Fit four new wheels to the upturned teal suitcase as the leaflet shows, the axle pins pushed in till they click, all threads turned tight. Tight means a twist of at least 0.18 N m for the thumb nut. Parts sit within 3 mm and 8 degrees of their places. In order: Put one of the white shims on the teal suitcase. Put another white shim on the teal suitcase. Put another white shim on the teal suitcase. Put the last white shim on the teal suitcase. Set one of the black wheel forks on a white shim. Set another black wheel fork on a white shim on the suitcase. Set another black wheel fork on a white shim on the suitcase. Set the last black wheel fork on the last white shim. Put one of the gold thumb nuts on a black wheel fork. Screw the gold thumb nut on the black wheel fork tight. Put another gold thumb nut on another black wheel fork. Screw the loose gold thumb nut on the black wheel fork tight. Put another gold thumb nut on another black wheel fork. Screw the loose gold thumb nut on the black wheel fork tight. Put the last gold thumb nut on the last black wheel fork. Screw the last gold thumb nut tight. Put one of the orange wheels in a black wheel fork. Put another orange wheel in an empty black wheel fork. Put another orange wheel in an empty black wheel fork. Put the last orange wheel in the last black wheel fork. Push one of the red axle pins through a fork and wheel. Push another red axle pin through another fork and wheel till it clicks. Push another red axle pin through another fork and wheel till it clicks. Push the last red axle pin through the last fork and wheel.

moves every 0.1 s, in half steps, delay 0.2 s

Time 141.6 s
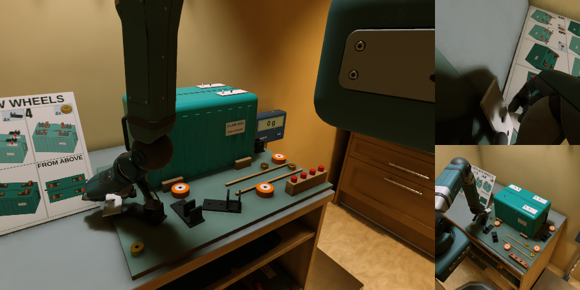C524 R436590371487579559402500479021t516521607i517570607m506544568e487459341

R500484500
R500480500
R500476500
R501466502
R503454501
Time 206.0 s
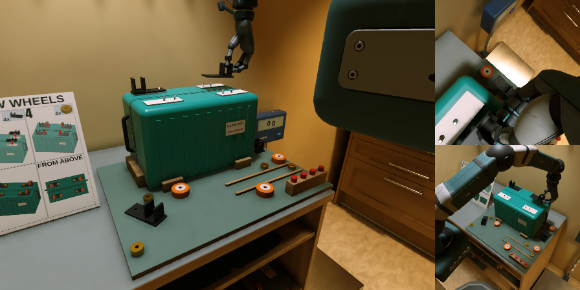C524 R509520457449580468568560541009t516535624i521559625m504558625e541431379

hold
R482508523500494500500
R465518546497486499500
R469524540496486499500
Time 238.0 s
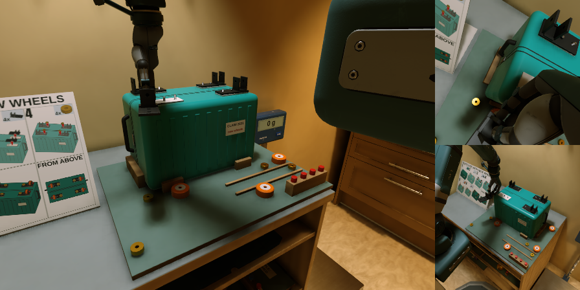C524 R461526381521580444471560575009t515535624i521559625m504560625e513410346

R483490525500440500500
R485492524500438500500
R485492524500438500500
R485494524500438500500
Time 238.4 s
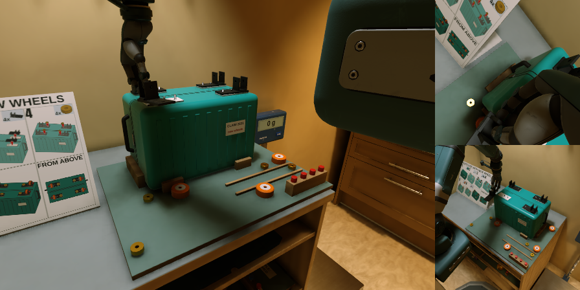C524 R458524387543580459442560555009t515535624i521559625m504560625e510414348

R485494524500438500500
R484494522500440500500
R486494522500440500500
R487494523500438500500
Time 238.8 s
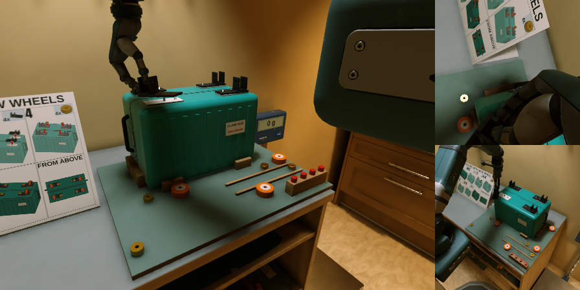C524 R455522393557580482424560525009t515535624i521559625m504560625e507419349

R487494523500438500500
R489496523500440500500
R491496522500442500500
R490496520499444498500
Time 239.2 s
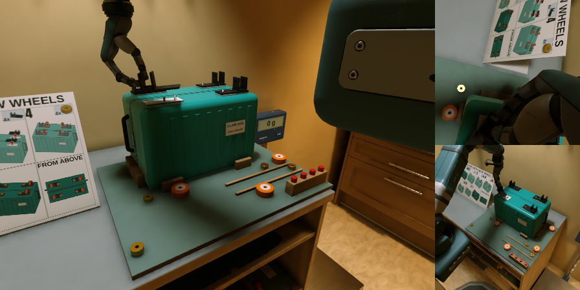C524 R452521399559580508421560489009t515535624i521559625m504560625e505423350

R491496518499450498500
R493494517500460500500
R497496510500476500500
hold
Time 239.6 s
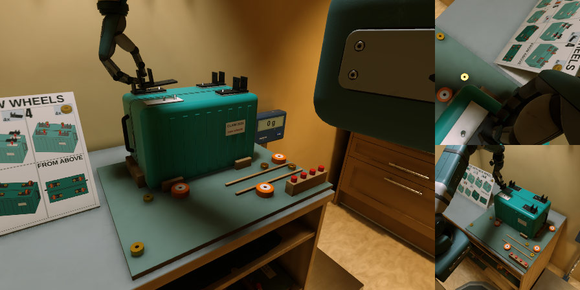C524 R450520403553580529430560462009t515535624i521559625m504560625e504426351

R500500500
hold
R505502496
R520512472503502501500
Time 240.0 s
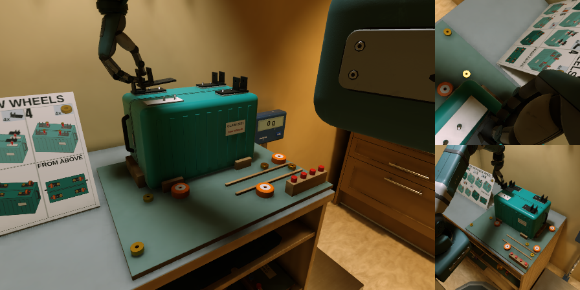C524 R450520404552580531432560459009t515535624i521559625m504560625e504426351

R536522450503504503500
R528522457
R511518482
R500518500
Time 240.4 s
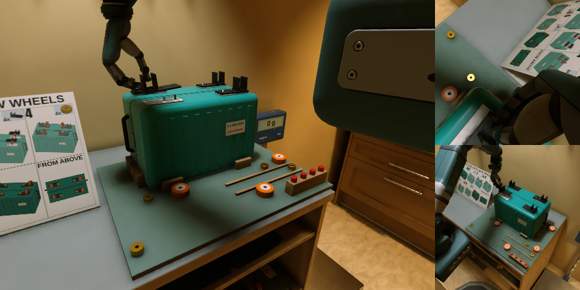C524 R455524397551580531430560461009t515535624i521558625m504560625e506419348

R499516503
R502514499
R501512497
R500510500
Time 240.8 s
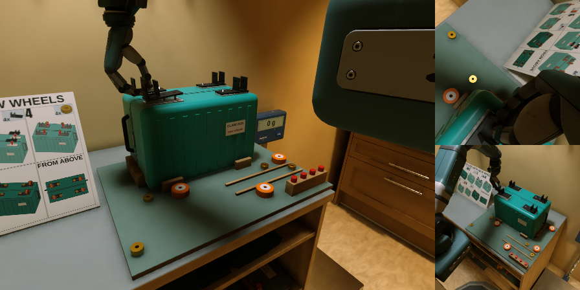C524 R455527397551580531430560461009t515535624i521558625m504560625e505421348

hold
hold
hold
hold
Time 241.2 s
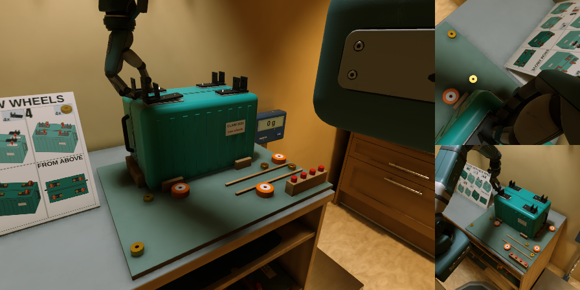C524 R455528397551580531430560461009t515535624i521558625m504560625e505421349

hold
Rt500498500i500502500m500502500
Rt500496500i500504500m500504500
Rt500497500i500503500m500503500
hold
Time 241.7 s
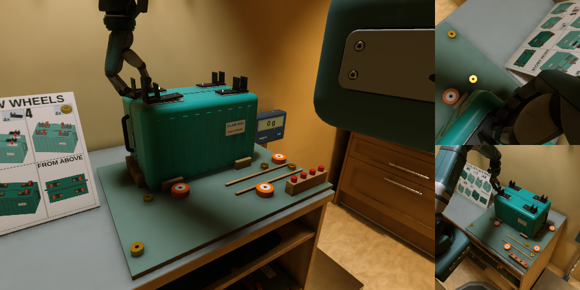C524 R455528397551580531430560461011t515534624i521559625m504561625e505421349

hold
hold
R500490500
R500480500
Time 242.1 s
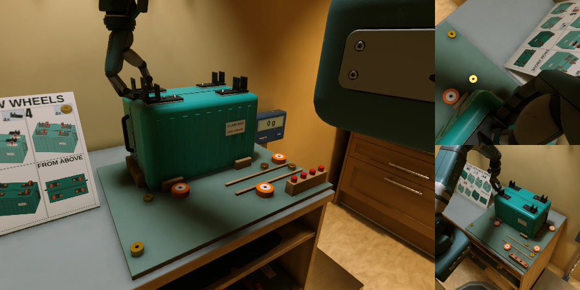C524 R455528397551580531430560461016t515532624i521562625m504563625e505421349

R502470499i500501500
R502464499t500499500i500502500m500501500
R500454500t500498500
R500450500t500498501
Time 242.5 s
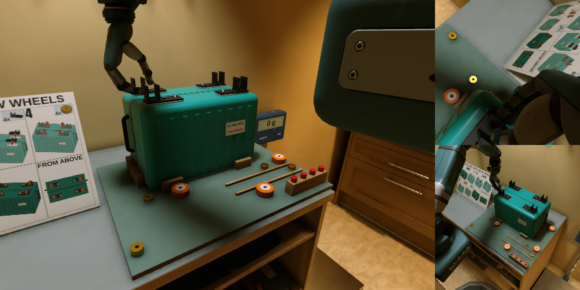C524 R455523396551580531430560461016t515532624i521562625m504563625e507418348

R500466500i500501501
R500488500m500501501
hold
hold
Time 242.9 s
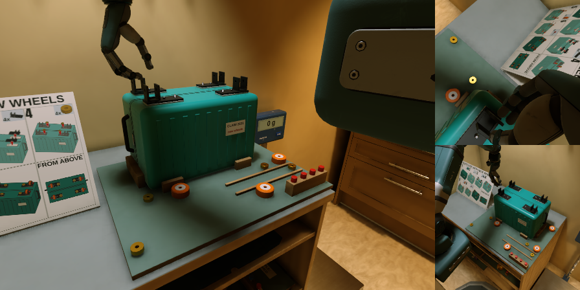C524 R455516396551580531430560461020t515530625i521564626m504564625e508415346

hold
Rt500495501i499506501m500496497
Rt500483502i498520502m501484485
Rt500469501i496532501m501479468
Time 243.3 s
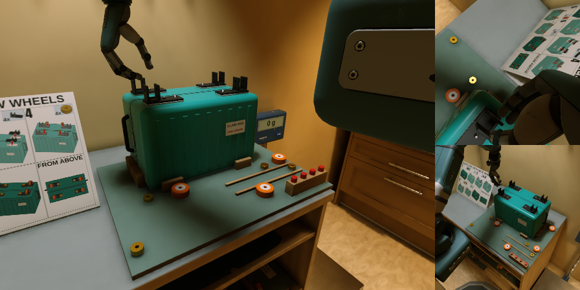C524 R455516396551580531430560461021t515529625i521565626m504564625e508415346

Rt500465498i495532498m501486460
Rt500474496i496522495m501494465
Rm501500482
Rm501500492
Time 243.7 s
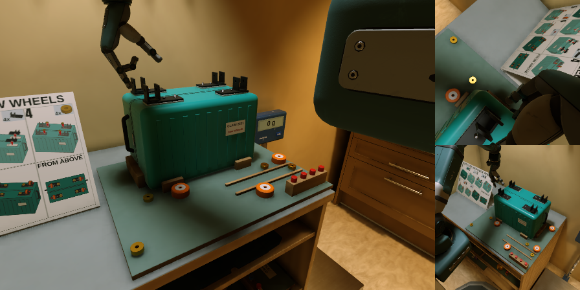C524 R455516396551580531430560461064t515494625i516601625m505544582e508415346

hold
hold
hold
hold
hold
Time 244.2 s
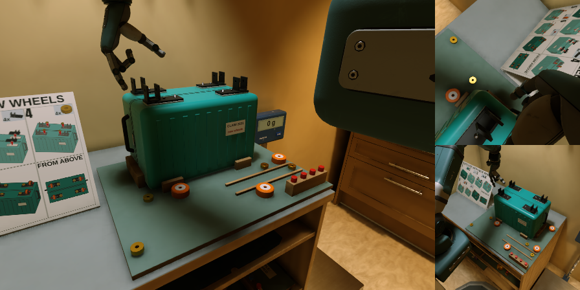C524 R455516396551580531430560461072t515488623i515605623m506544575e508415346

R502512480507512508500t500510501i499490502
R501526460512524517500t500517501i499481502
R504534450513528521500t500516501
R505538454511530521500t500513500i500487500
R506542460510530522500t500514500i500488500
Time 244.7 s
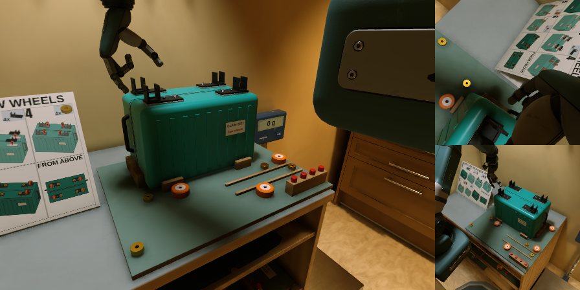C524 R455521390547583529420554475049t515503624i515589625m506544575e510410342

R507546464508530523500t500514500i500488500
R507552466506528525500t501504500i501496500
R506556468506528525500t501515498i502485498m500500497
R506562473504528524500t500502500i500497500m499500500
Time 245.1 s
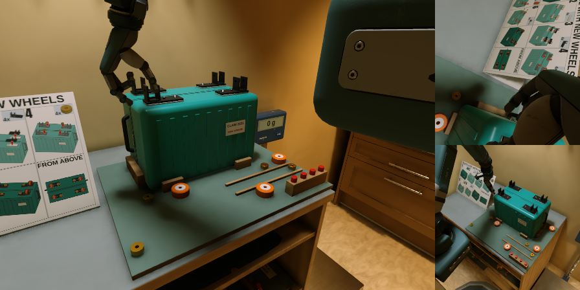C524 R457531382538589525409540496029t515517624i515577625m506544575e511407339

R503570478502528525500t500502500
R502578482502528525500t500506499i500493499m500499500
R502584487501528527500t500499500i500501500m500500501
R499592490501528527500
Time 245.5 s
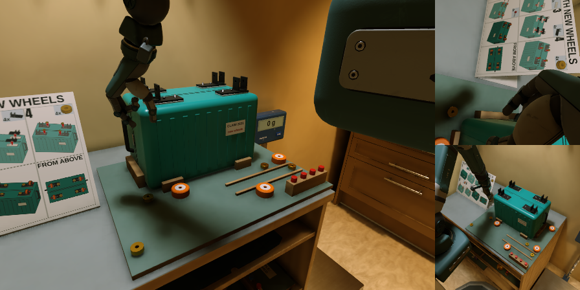C524 R457545377526595519404523516021t515522624i515571625m506543574e507412341

R496598493498526526500
R494604496498522524500
R495604497498520520500
R499592503499514515500
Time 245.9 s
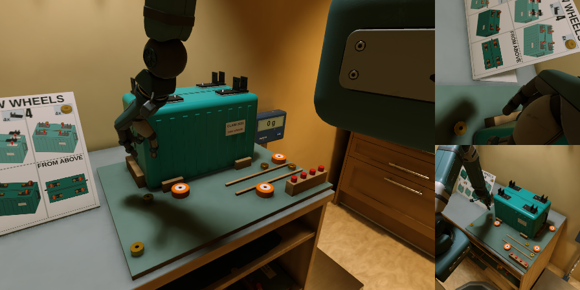C524 R456566375512598514406506535023t515520624i515573625m506544575e499428347

R502576506501508508500
R501544504501504504500
R500516500
hold
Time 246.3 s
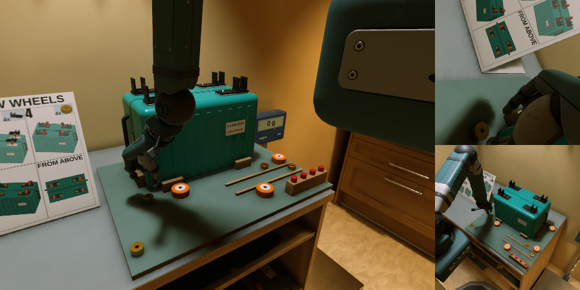C524 R456582376506599513409500541023t515520624i515573625m506544575e495443350

R502500499500500500500
hold
hold
R500516500
R500532500
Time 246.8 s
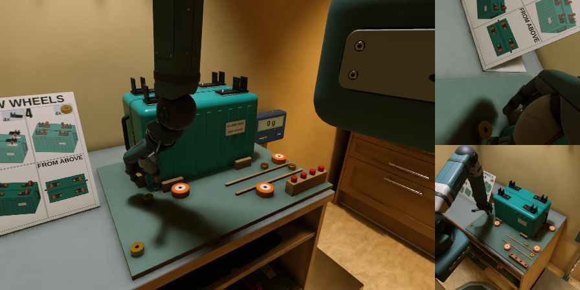C524 R456582376506599513409500541023t515520624i515573625m506544575e495443350

R500534500
R500528500
R502522499
R502516499
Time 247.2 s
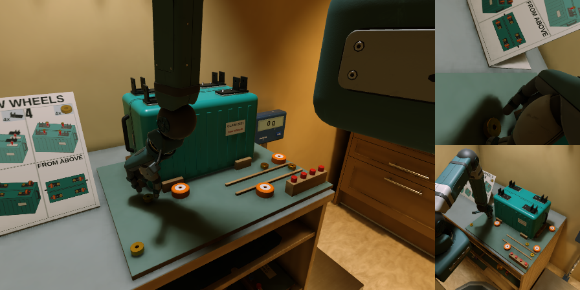C524 R456588376506599513409500541023t515520624i515573625m506544575e494449351

R500510500
hold
hold
hold
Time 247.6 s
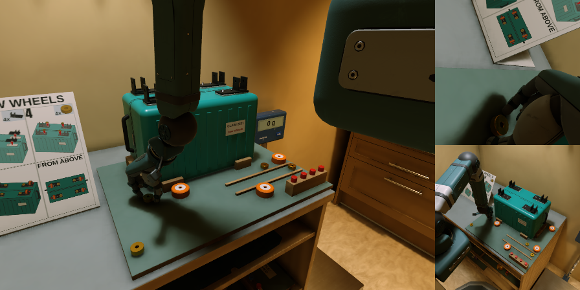C524 R456591376506599513409500541023t515520624i515573625m506544575e494452351

Rt500504500i500496500
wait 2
Rt500503500i500496500
Rt500503500
Ri500496500
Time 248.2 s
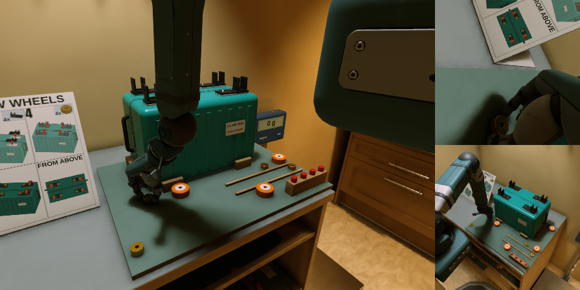C524 R456591376506599513409500541017t515524624i516569625m506544575e494452351

Rt500503500i500496500
Rt500503500i500496500
Rt500503500i500496500
Rt500502500i500497499m500500499
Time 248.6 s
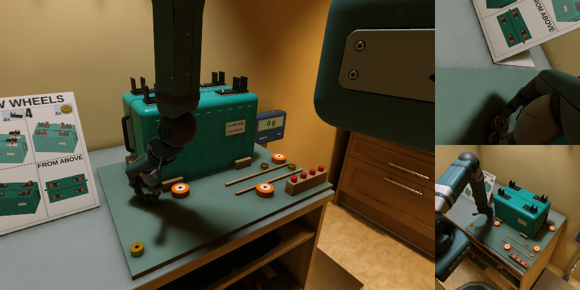C524 R456591376506599513409500541013t515527624i516565625m506544575e494452351

Rt500507499i500493498m500500497
Rt500512497i501489496
Rt501512497m500500497
Rt501513496i502487496m500500497
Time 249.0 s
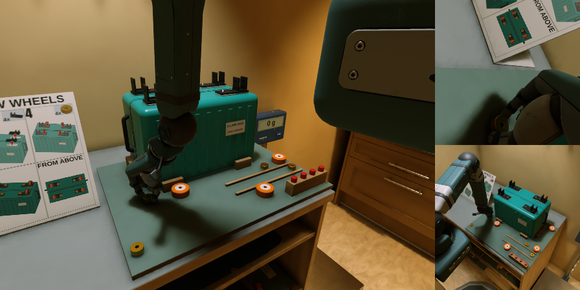C524 R456591376506599513409500541011t515528624i515563625m506544573e494452351

Ri502488497m500500497
Rm500500497
Rt500512497m500500497
R500490500
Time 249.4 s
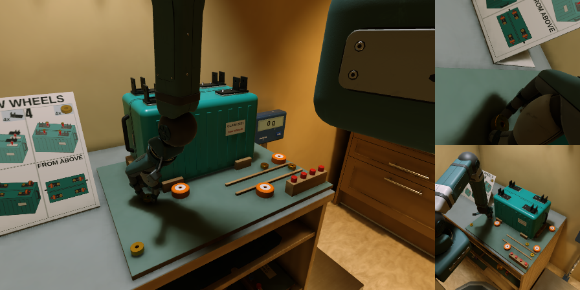C524 R456591376506599513409500541010t516529624i515564625m506544569e494452351

R500476500i502487496m500500497
R500460500
R501444497m500500497
R500428494500498500500
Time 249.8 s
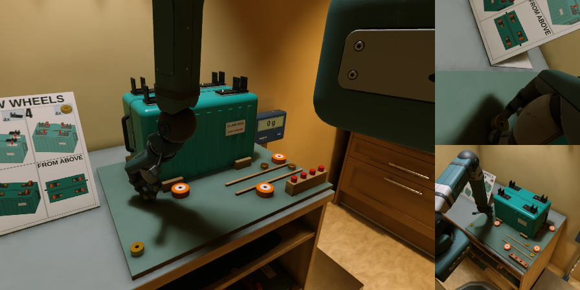C524 R456586376506599513409500541010t516529624i516563625m506544566e494447351

R501410491
R503396490500498500500m500501498
R506390494
R510388499
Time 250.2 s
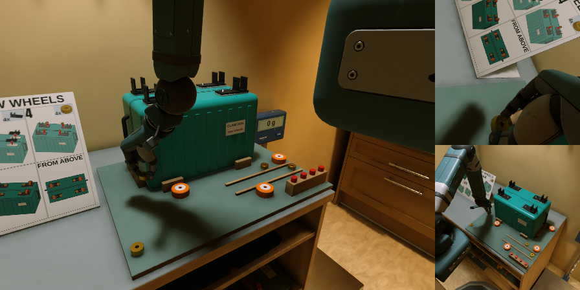C524 R456568374505599513409499540010t516529624i516563625m506544564e498430347

R514388504499500498500
R515390512499502498500
R515390520500506500500
R517394532500508500500
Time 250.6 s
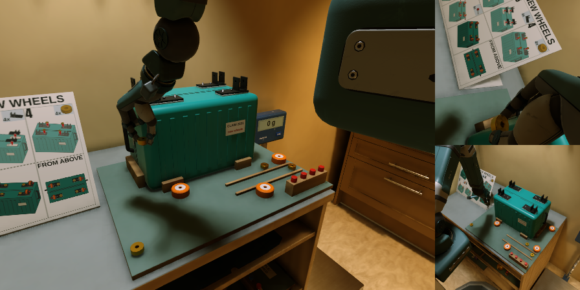C524 R459545375506599514409500541010t516529624i516563625m506545562e509410341

R517398545500510500500
R514408561500512500500
R510422579500514500500
R503444596499516498500
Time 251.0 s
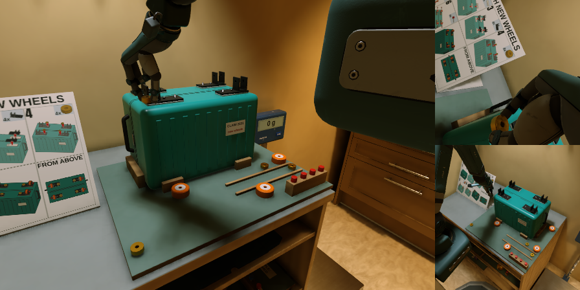C524 R462523383506599514412499547010t516529624i516563625m506545562e522397336

R494466608499516498500
R487486612500514500500
R484502615500514500500
R483514613500512500500
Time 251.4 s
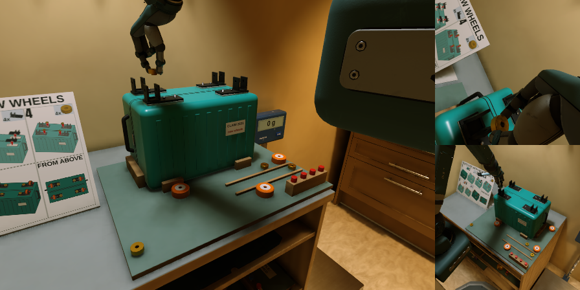C524 R460515404508599512418500557010t515529624i516563625m506545562e525399342

R482522609500510500500
R483530599503508501500
R487538580503508501500
R491532554
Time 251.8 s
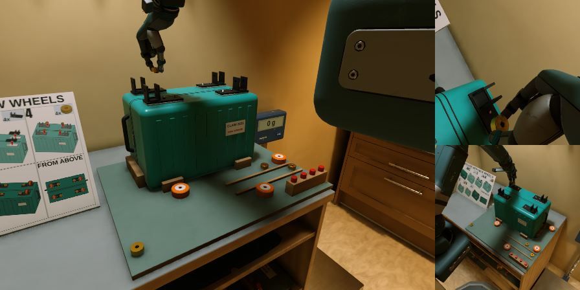C524 R456519427510599511422501563010t515529624i516563625m506545562e520411354

R496516525
R499504504
hold
hold
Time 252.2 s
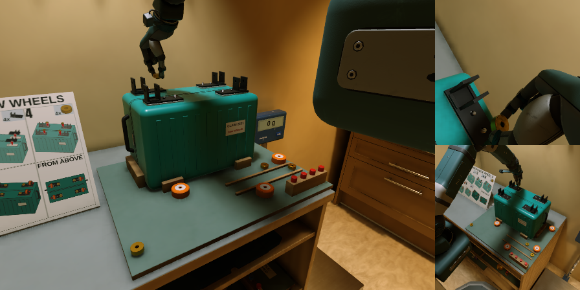C524 R455523434509599511424500565010t515529624i516563625m506545562e518417358

R500512500501502502500
R502522499
R504522499
R502518499500502500500
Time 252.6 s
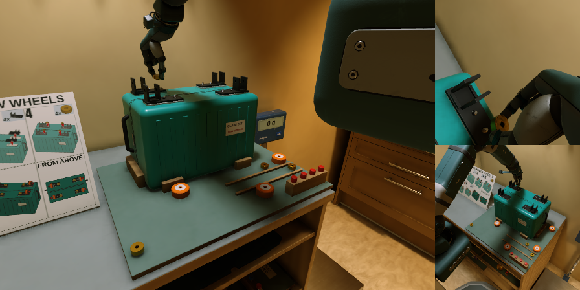C524 R455526434509599511424499565010t515529624i516563625m506545562e518418359

R500514500
R500512500
R500510500500500500500
R500508500
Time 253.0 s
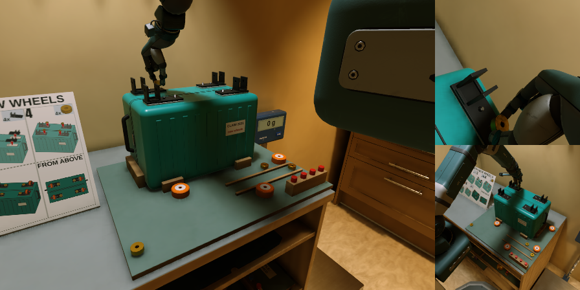C524 R455529434508599511425499566010t515529624i516563625m506545562e517420360

R500504500
hold
hold
Rt500506498i501493498
Rt500499500i500499500
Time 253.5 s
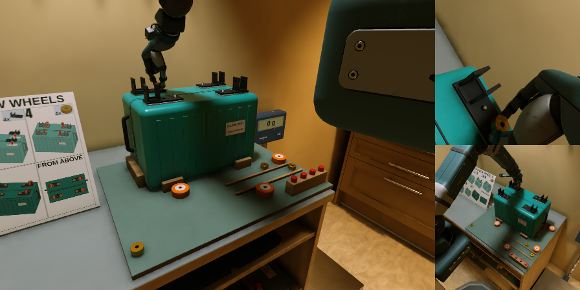C524 R455530434508599511425499566012t515528624i515564626m506545562e517420360

Rt500498500i500502500
Rt500496500i500504500
Rt500490500i500511500m500500502
Rt500479500i500523500m500499506
Rt500483500i500519500
Ri500511499m500500506
Ri500502500m500500506
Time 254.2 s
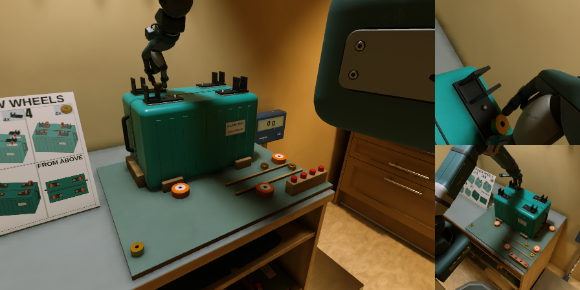C524 R455530434508599511425499566034t515514624i515581626m506544566e517420360

Rm500500505
Rm500499504
hold
Rm500500501
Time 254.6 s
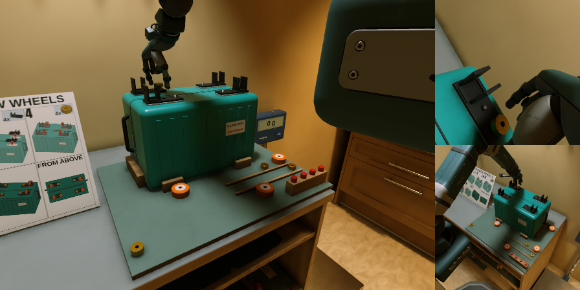C524 R455530434508599511425499566044t515507624i515587626m506544573e517420360

hold
R502500499498504501500
R505500496493510504500
R508498493489516506500
R508498493489518506500
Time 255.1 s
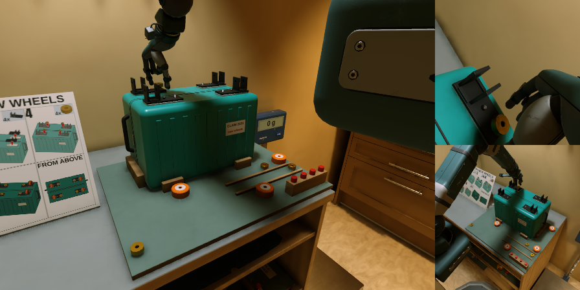C524 R456530433507599508427500568043t515507624i515586626m506544574e517420360

R507500496490518508500
R505500496489518506500
R513500494491514505500
R529500492497510503500
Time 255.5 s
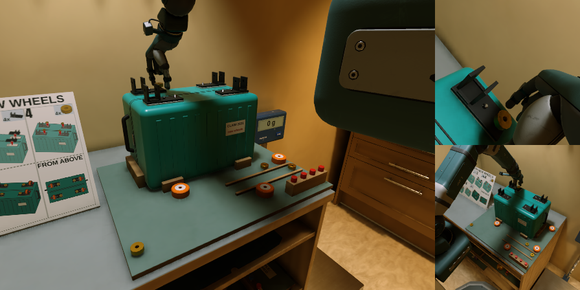C524 R457530432503600499436503577043t515507624i515586626m506544574e518419360

R538500487498506501500
R538500481
R527500474
R514502466500498500500i500497500
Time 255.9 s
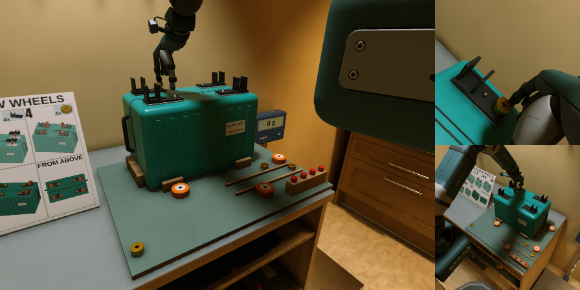C524 R463530429502600497440503580045t515507624i515589626m506544574e521415359

R497500465500496500500i501496500
R481500468500494500500i502496500
R468500481500492500500i503498500
R463502496
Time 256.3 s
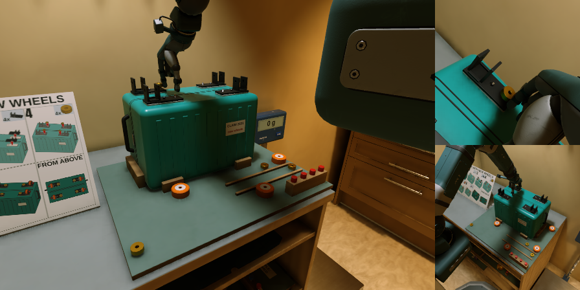C524 R465530423501600497439503579042t515507624i514584625m506544574e521412356

R465502510500496500500i502504500
R472502522i501507500
R483500531500500500500i500508500
R500500536500504500500i499509500
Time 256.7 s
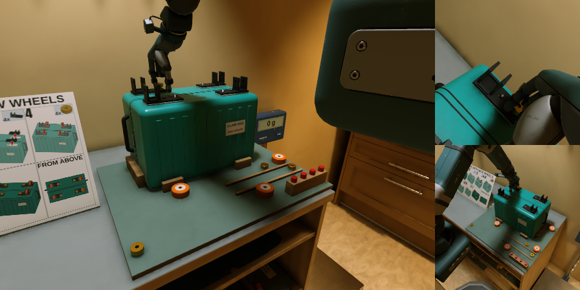C524 R458530424502600498437503577040t515507624i517581625m506544574e519415357

R515500531i498507500
R528500520500506500500
R534498506i498500500
R532500489500504500500
